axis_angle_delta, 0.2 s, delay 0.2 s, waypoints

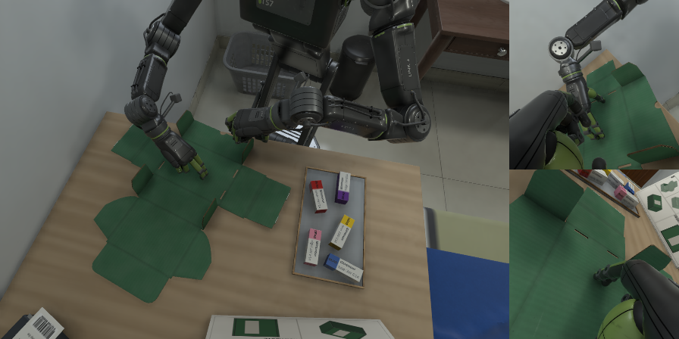R 499 -97 14, 3 3 -100, 14 99 3, 96, tips 15 -13 123, 24 106 124, 6 107 125, -10 40 66, -21 39 60. L 408 59 167, 4 -14 -99, -26 95 -14, 26, tips 16 -19 106, 16 -75 107, 6 -44 75, -10 -40 66, -22 -39 60. Base. Camera 778 271 798, -41 -20 -89, -48 88 2

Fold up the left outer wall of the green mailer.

right position: -0.4 -0.1 -1.4; rotation: -0.77 0.63 -0.12 1.8; gripper: 8.9; thumb: 0.3 1.2 0.4; index: 0.0 0.0 0.0; middle: -0.1 -1.0 0.3; ring: 0.0 0.0 0.0; little: 0.0 0.0 0.0
left position: 4.3 6.2 -3.8; rotation: -0.07 -0.02 1.00 14.6; gripper: 2.4; thumb: 0.1 -0.1 0.0; index: 0.0 0.0 0.0; middle: 0.0 0.0 0.0; ring: 0.0 0.0 -0.2; little: 0.1 0.0 0.0
base: 0.0 0.0 -0.1
